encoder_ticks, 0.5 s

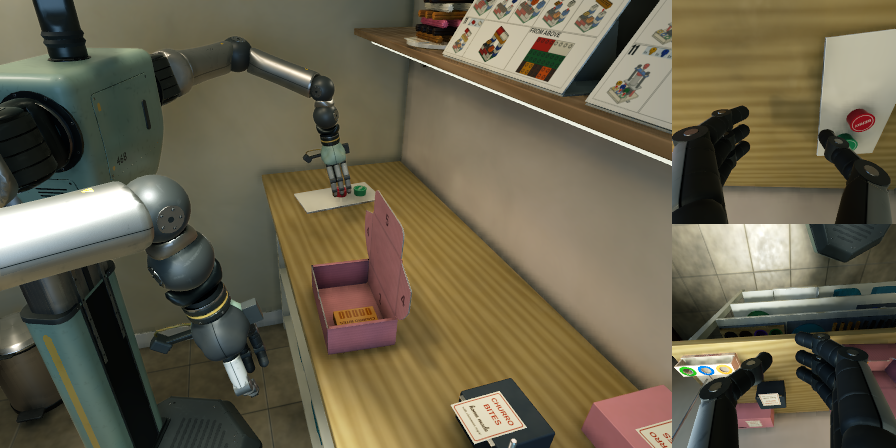R joints 101 80 -103 132 -74 -8 31, 427 -337 205, 24 9 -97, -34 94 0, 26, tips 0 -23 145, 23 21 147, 0 21 147, -23 21 146. L joints 104 75 -121 96 -65 -4 36, 501 512 135, 17 5 -99, -27 96 0, 80, tips 0 50 145, 23 -48 147, 0 -48 147, -23 -48 146. Torso joints 857. Base. Camera 591 -771 730, -7 86 -50, 100 8 0
3194,2961,879,3550,1204,1961,2397,26,0,-23,145,23,21,147,0,21,147,-23,21,146,3236,2902,673,3145,1311,2000,2460,80,0,50,145,23,-48,147,0,-48,147,-23,-48,146,857,0,0,2048

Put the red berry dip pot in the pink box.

3191,2960,877,3548,1208,1957,2395,26,0,-23,145,23,21,147,0,20,147,-23,21,146,3202,2897,663,2835,1327,2140,2195,81,0,50,145,23,-48,147,0,-49,147,-23,-48,146,859,0,0,2048
